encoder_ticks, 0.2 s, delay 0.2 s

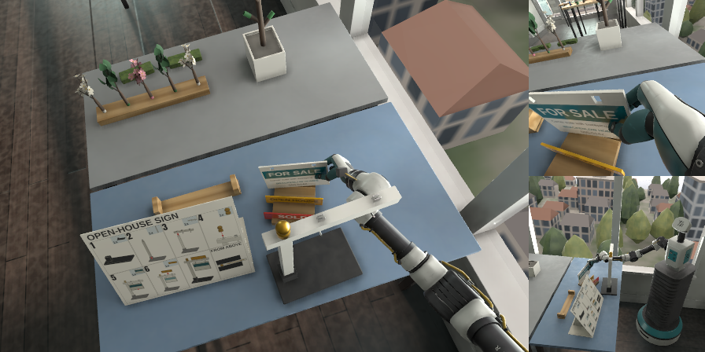R joints 43 35 54 21 -42 66, 660 -587 883, 65 27 -71, 38 -92 0, 0, tips 14 39 124, 24 52 126, 6 53 125, -10 41 57, -21 40 52. Torso joints 301. Base. Camera 470 -88 1891, 30 -36 -88, -87 -48 -9
2533,2443,2661,2282,1571,2794,0,14,39,124,24,52,126,6,53,125,-10,41,57,-21,40,52,301,0,0,2048

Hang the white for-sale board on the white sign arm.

2532,2446,2670,2284,1569,2798,0,20,73,107,19,35,118,5,38,117,-10,43,56,-21,41,51,301,0,0,2048
